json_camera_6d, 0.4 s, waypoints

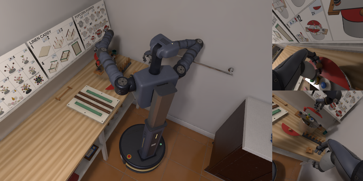R 103 -266 1535, -6 66 75, -79 -49 37, 28, tips 15 25 124, 24 68 125, 6 69 125, -10 41 66, -21 39 59. L -355 -379 1636, -9 63 77, 94 -20 27, 15, tips 16 -34 123, 24 -64 125, 6 -64 124, -10 -43 56, -22 -42 51. Base. Camera 2090, 7 -66 -75
{"right": {"position": [0.103, -0.266, 1.535], "rotation": [-0.610, 0.566, -0.554, -0.789, -0.492, 0.368], "gripper": 0.028, "thumb": [0.015, 0.025, 0.124], "index": [0.024, 0.068, 0.125], "middle": [0.006, 0.069, 0.125], "ring": [-0.010, 0.041, 0.066], "little": [-0.021, 0.039, 0.059]}, "left": {"position": [-0.355, -0.379, 1.636], "rotation": [-0.324, -0.752, 0.574, 0.942, -0.199, 0.270], "gripper": 0.015, "thumb": [0.016, -0.034, 0.123], "index": [0.024, -0.064, 0.125], "middle": [0.006, -0.064, 0.124], "ring": [-0.010, -0.043, 0.056], "little": [-0.022, -0.042, 0.051]}, "base": [0.000, 0.000, 0.000]}

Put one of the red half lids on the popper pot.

{"right": {"position": [0.103, -0.266, 1.535], "rotation": [-0.610, 0.566, -0.555, -0.789, -0.491, 0.368], "gripper": 0.028, "thumb": [0.015, 0.025, 0.124], "index": [0.024, 0.069, 0.125], "middle": [0.006, 0.069, 0.125], "ring": [-0.010, 0.041, 0.065], "little": [-0.021, 0.039, 0.059]}, "left": {"position": [-0.360, -0.342, 1.679], "rotation": [-0.326, -0.756, 0.568, 0.941, -0.200, 0.273], "gripper": 0.000, "thumb": [0.017, -0.054, 0.115], "index": [0.022, -0.053, 0.121], "middle": [0.005, -0.053, 0.120], "ring": [-0.010, -0.042, 0.057], "little": [-0.022, -0.042, 0.051]}, "base": [0.000, 0.000, 0.000]}
